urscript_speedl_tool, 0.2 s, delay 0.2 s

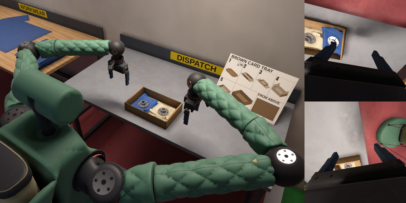R 213 857 889, 0 100 0, -55 0 -84, 109. L -180 857 1184, 0 100 0, -84 0 55, 110. Base. Camera 1054, 1 65 76, 100 -2 0

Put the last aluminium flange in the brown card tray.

halt
